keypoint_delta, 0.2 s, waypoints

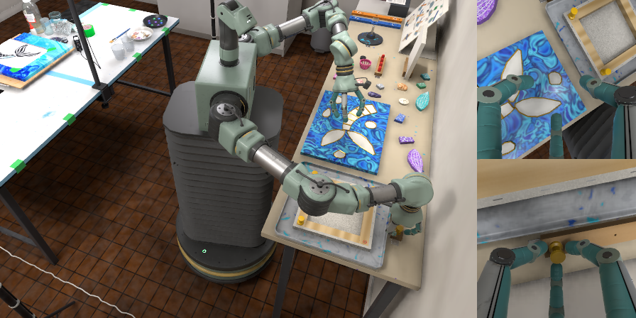R 525 1033 655, 15 99 9, 86 -17 49, 29, tips 0 -23 147, 20 11 146, -20 12 147. L 401 884 1047, 15 89 -44, -37 -36 -86, 70, tips 0 43 147, 37 -22 147, -37 -22 147. Base. Camera 1074, 0 73 68, 100 0 0

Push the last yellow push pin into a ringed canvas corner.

R500506500496501498503499502i500500500m500500500 L500500500498498496502502504t500501500i500500500m500500500 B500500500
